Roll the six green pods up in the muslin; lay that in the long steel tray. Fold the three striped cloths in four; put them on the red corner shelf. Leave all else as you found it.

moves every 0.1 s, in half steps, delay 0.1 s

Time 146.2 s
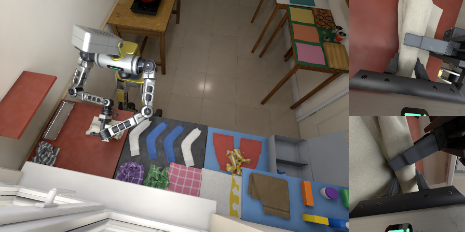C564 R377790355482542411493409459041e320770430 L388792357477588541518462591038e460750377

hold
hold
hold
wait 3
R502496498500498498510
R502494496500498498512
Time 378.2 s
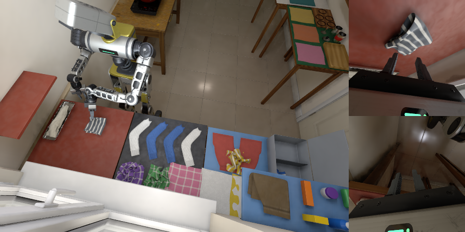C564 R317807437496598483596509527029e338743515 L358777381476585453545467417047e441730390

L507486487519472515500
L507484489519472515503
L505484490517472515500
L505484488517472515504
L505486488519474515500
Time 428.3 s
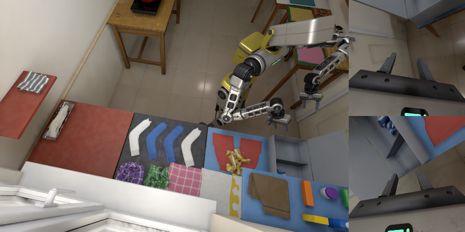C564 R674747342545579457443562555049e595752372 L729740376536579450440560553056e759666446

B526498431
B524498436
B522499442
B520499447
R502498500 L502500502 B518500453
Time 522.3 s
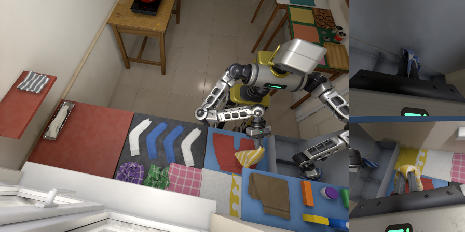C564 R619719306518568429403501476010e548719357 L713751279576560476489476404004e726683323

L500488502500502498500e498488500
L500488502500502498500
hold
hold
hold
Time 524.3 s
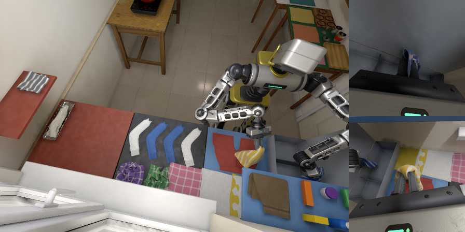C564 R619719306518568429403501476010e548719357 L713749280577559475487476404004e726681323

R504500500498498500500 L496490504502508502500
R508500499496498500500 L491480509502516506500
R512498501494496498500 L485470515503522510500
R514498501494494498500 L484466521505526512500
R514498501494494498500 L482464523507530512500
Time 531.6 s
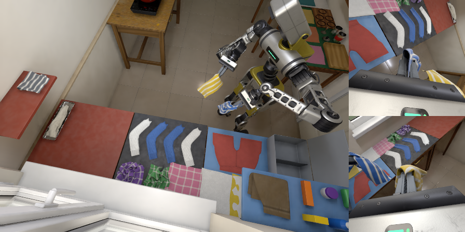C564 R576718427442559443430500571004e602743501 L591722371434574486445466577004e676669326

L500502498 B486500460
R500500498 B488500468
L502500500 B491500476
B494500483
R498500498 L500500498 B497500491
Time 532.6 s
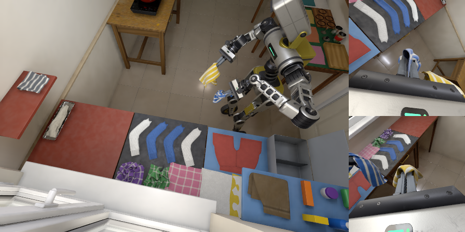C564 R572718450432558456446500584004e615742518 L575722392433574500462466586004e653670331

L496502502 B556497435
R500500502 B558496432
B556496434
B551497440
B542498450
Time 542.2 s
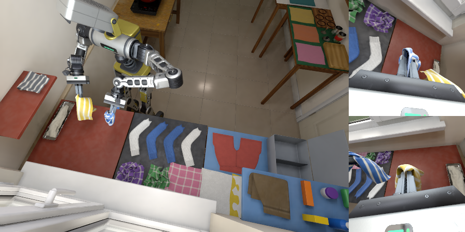C564 R366719381503559419400500496004e328742453 L417722354466574442407466512004e507670385

B512501543
B510500536
R498500502 L498500500 B509500530
B507500524
B505500518
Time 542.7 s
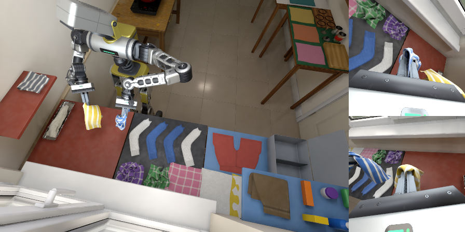C564 R379718368516559421402500480004e331742433 L434722349476574437406466497004e518670394

L500500500 B503500511
R498498502
hold
R500500500
hold
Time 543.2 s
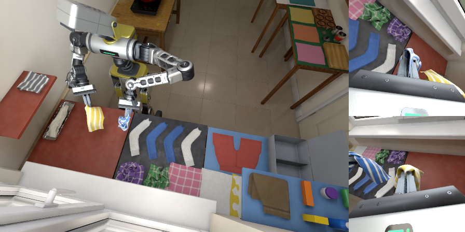C564 R382718366519559421403500477004e332742429 L438722349478574436406466493004e520670396

hold
hold
hold
hold
hold
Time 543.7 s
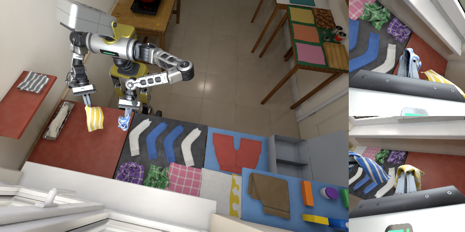C564 R383718366519559421403500477004e332743429 L438722349478574436406466493004e520670396

hold
hold
hold
hold
hold
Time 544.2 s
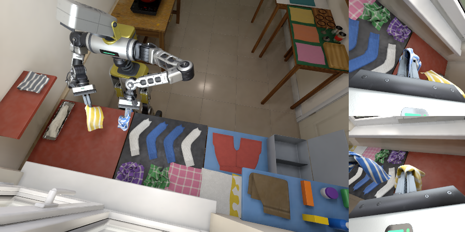C564 R383718366519559421403500477004e332743429 L438722349478574436406466493004e520670396

hold
hold
hold
hold
hold
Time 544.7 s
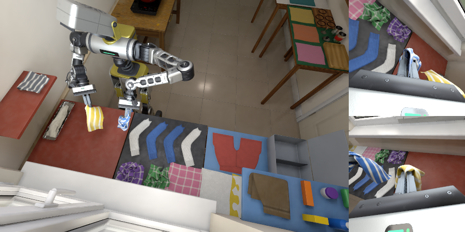C564 R383718366519559421403500477004e332743429 L438722349478574436406466493004e520670396

hold
hold
hold
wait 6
R495504484500500502500
R488508469498500504500
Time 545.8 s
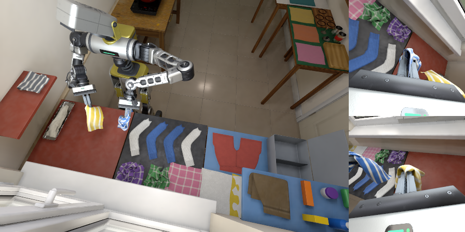C564 R383719365519559421403500477004e332743429 L438722349478574436406466493004e520670396

R483512453498498506500
R478516443498498506500
R475518438498498506500
R475518438499498508500
R477516437499498508500
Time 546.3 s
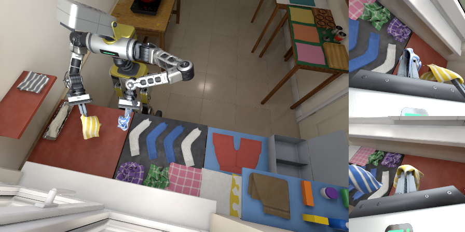C564 R377723350516559421403494475004e329741428 L438722349478574436406466493004e520670396

R477518439496500506500
R478526443498500506500
R480536449500500506500
R485548459502502504500
R490558469504502504500
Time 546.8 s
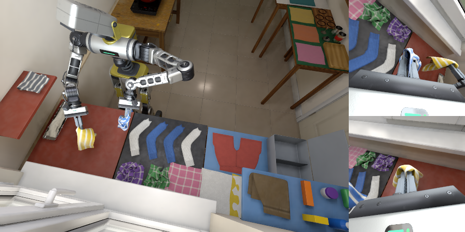C564 R371731335513560421404488475004e328738426 L438722349478574436406466493004e520670396

R492564477506504504500
R493566482506504502500
R496566496506504502500
R499566512508506501500
R506562528508508501500
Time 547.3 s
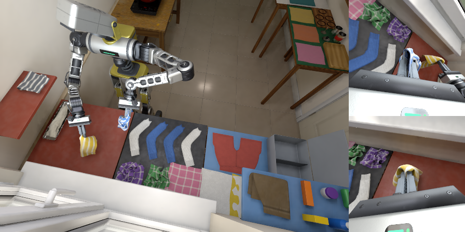C564 R369749330508565424403487478004e331741428 L438722348478574436406466493004e520670396

R509558537508510501500
R511554543510510499500
R513554545510508499500
R511554545510508499500
R511552545510510499500
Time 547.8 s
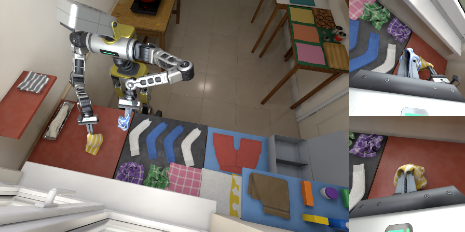C564 R372765341502571430402489486004e333748436 L438722349478574436406466493004e520670396

R514550549510510499500
R516546551510510499500
R516542553510510497500
R516540557512510495500e506514532
R518538559512510495500
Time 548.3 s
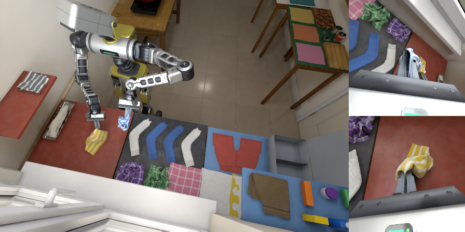C564 R376777356497578437401492494004e337754446 L438722349478574436406466493004e520670396

R516538557512512495500
R518536559512512495500
R518532559510510497500
R517528561510510497500
R517526565510510497500
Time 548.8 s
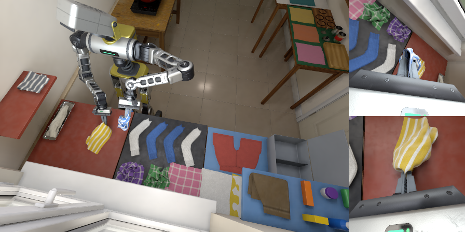C564 R381787372495584446400496504004e340758456 L438722349478574436406466493004e520670396

R517522565510508499500
R517518565510508499500
R517518567510508497500
R517518565508508497500e503504538
R514514549506506500500e502502528
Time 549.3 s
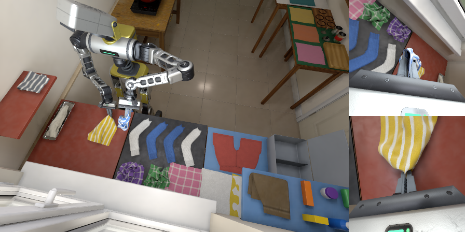C564 R386793391493589454401498511004e343760468 L438722349478574436406466493004e520670396

R508510533506504500500
R505504518
hold
hold
hold
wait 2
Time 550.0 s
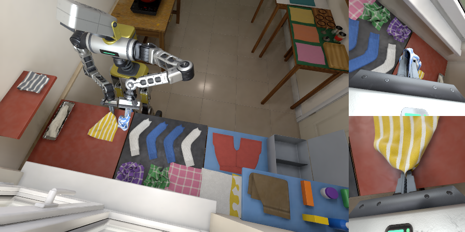C564 R387794397492590457401497514004e344760472 L438722349478574436406466493004e520670396

R500500500500500500510 L485504491498502500500
R500500500500500500513 L470508480498502502500
R500498500 L456512471496504502500
R500496500500500500511 L447514466496506502500
R500494502 L443514464496506504500
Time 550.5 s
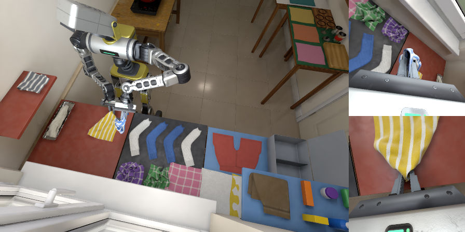C564 R387794397492590457401497514027e344760472 L430724344476572435406465497004e515669391

R500492502500500500503 L441516464494506504500
R500490504 L442518468494506504500e449502466
R500488504 L440518470496506506500e452502469
R500488506 L440518472496506506500
R500488506 L440520472496506506500
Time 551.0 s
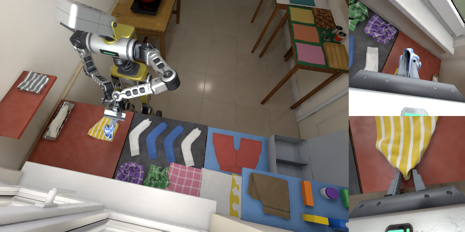C564 R387791398492590457401497514031e344760472 L414729334469568434408461503004e500670381

R498488504e492498495 L440520472496506506500
R498486504500500500503e487498491 L440520474496506506500
R498486506e492498495 L440520474496506506500
R498486506 L440522472496506506500
R496486504 L440522472496506506500
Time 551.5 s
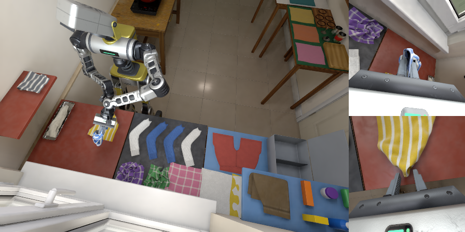C564 R387788399492590457401497514034e343760471 L397735327462565434410457510004e487675374

R492488505 L440522474496506504500
R488486505500500498500 L440524476496506504500e447520490
R482484505502502498503 L442528478496506504500
R474484506504502498500 L444534480498506504500
R468486504504502498500 L446536480498506504500
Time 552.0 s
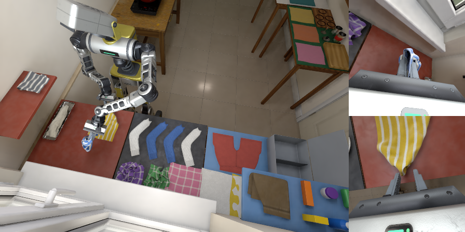C564 R384784401492590458401498515037e341760472 L380742320456561434413454516004e472682371

R464486505502502496500 L447538482498506502500
R462486505502502496500 L445538482498506502500
R460486505504502498500 L445538482498506502500e446530508
R460486503504502498503 L447538482498508502500e445532510
R460488503504502496500 L449540482498506502500e441532514
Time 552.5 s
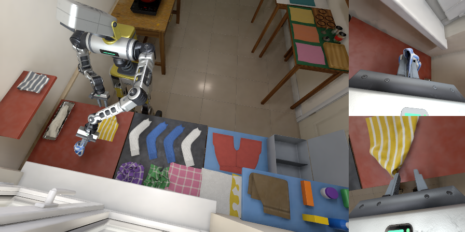C564 R373779402495592461401501516037e334758474 L365753314450559436415452521004e457692371

R458488501504504496500 L454544481498506502500
R454486499504506496500 L475550484498502500500
R452488498504508494500 L501560486500498496500
R456490495504508494500 L521562488500496494500
R457492493506508494503 L531562490499494492500
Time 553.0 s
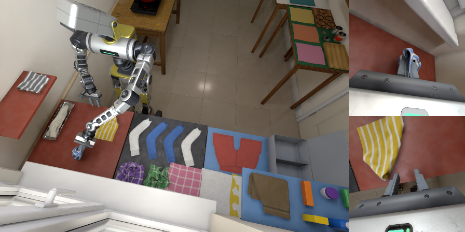C564 R361776402498593464402506521040e327755477 L358767310450559437415453523004e443702375

R457494493506510494500 L537562491501494492500e497528508
R457492493504510494504 L536560493501494492500e497526510
R457492493503510492500 L536560493501494492500e495532512
R459494493504508494500 L536558493499494492500e493534515
R467496494504506496500 L528546494500496494500e493526515
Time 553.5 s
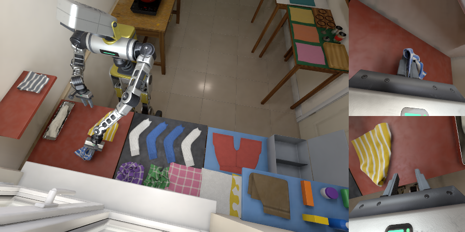C564 R349774400501595468405511530044e322752477 L368784308458563435410460518004e442712378

R478494496502506496500 L518532495
L510516497500498498500
hold
hold
hold
R500500498500502500500 L500500500500500500510
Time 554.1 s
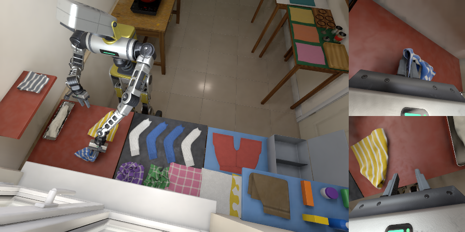C564 R345773399502595469407513533044e321751478 L371790307461564434409462517004e441716381

R500500496502504500500 L500498500500500500521
R501500492502506498500 L502498502
R501500490502508498500 L502498504500500500516
R501500488502508498500 L502496506
R501500484502508498500 L507490508500500500503
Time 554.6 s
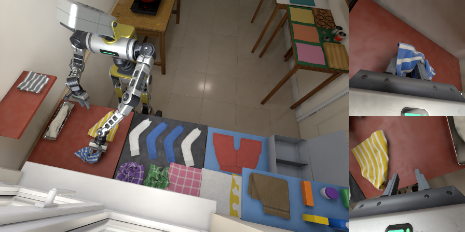C564 R345773398502595470408514538044e322752475 L372790308461564434409462517041e442716380

R500500478504518494500 L513480519
R502500472505528490500 L518470531
R501500466507532489500 L523462538
R499502462507532489500 L525458542e552460476
R499502464505530492500 L523466538502508494500e541456481
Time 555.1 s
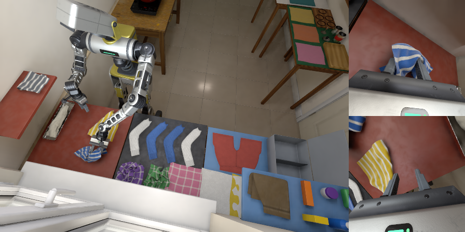C564 R346773391503597474419518556044e327755466 L376783314461564434409462517044e453710375

R502502470506526494500 L520478533503516486503
R502502474506522494500 L516486527505520480500
R502502478504518496500 L512492521504524476500
R502502478504518496500 L511494519504526476500
R502504478504518496500 L514494521506528475500e504462496
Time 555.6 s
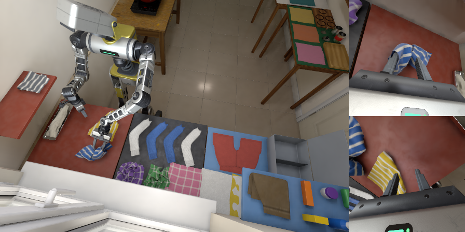C564 R346774383504598478436519574044e334756457 L381777323461571441408474530047e460698371

R503504480504518496500 L514494521506528475500e502472496
R505504480504518496500e508498477 L514494521504526476500e504478498
R504504478504516496500 L514494521504526476500e502482498
R504502478504516496500 L514494521504528474497e506486500
R503504480504518496500 L514494521504528474500
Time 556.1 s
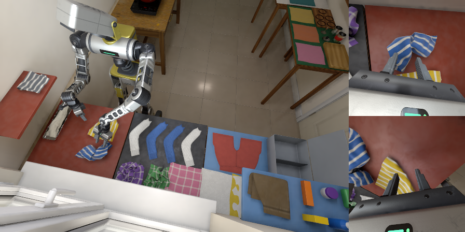C564 R347775377505598482450518585044e337755450 L384775329465582454415493552047e461690370

R502504478504518496500 L513494519504526476500
R504506478504518496500 L513494519504526476500
R504504478504518496500 L515494519504528476500
R505504480504518496500 L513498519504528476500
R505504480504518496500 L511500519504526474500
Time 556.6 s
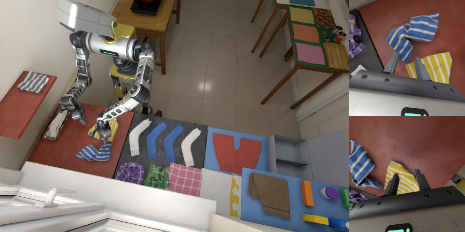C564 R348776371506599485466516593044e341754444 L388774334475591465432509572044e460685370

R505508480504518496500 L511502517504528476500
R505508480504518496500 L509504515507530479500
R505508482504518498500 L507508514507532485500
R505508484506520498500 L503510514507534491500
R505508484506522498500 L503512514510534493500
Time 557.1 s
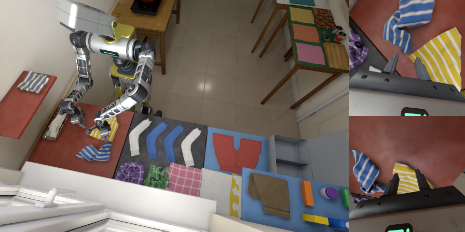C564 R349778365508599488484513598044e345752438 L391775339486596475458517589044e458684371

R505510484506522500500 L503516514510534493500
R503510484506520500500 L501518512510534493500
R505510484508520497500 L501520512510534493500e492520501
R505512486508520497500 L499518512510536493500e492516503
R507512485506520498500 L499518512510536493500e490520503
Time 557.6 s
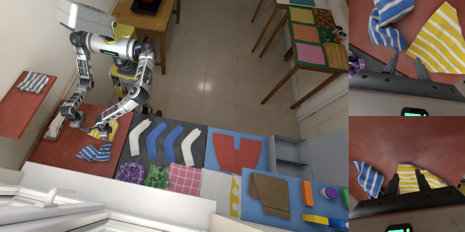C564 R351781360507599493504507600044e349750432 L392779342486598489490510599044e458689371

R507512485506522498500 L501518510510534493500e486520503
R505510484506520500500 L501520510508534493500e484524503
R503508488504516500500 L501516508506528496500
R503506492502510500500 L501510508506518498500
R502504496502504500500 L500504504502508498500
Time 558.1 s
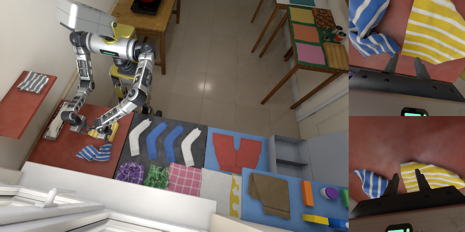C564 R352784356508600497523501597044e352747428 L392784345491600501522501598044e455695371

hold
hold
L502500498500500500500
hold
L500500500
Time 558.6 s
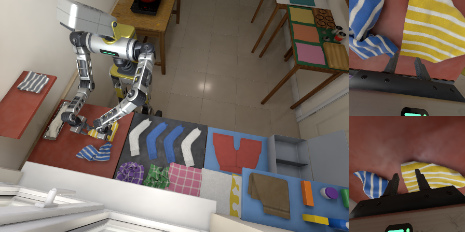C564 R352785356508600498525500597044e353747427 L392784346492600502525500597044e454696372

hold
Le510516501
Le518532503
Le518540505
Le515542507
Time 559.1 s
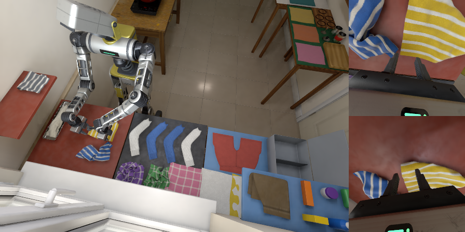C564 R352785356508600498525500597044e353747427 L392784346492600502525500597044e456700372

Le513542509
Le513542511
Le509542511
Le505542514
Le501542516
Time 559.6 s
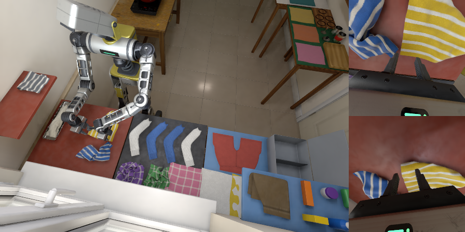C564 R352785356508600498525500597044e353747427 L392784346492600502525500597044e459711374

hold
Le500512506
hold
hold
L500500500
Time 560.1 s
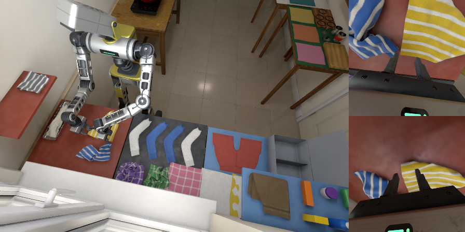C564 R352785356508600498525500597044e353747427 L392784346492600502525500597044e460717377

hold
Re482500501
R500498500e462498503
Re454494503
Re454490501
Re454488501
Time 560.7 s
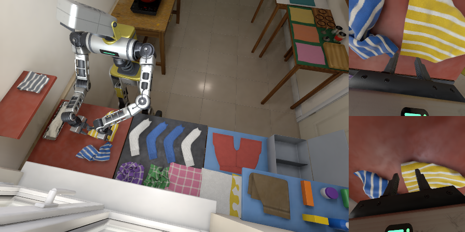C564 R352784356508600498525500597044e346746427 L392784346492600502525500597044e460717377

Re462490501
R500500500
hold
hold
hold
R500510502 L500508502
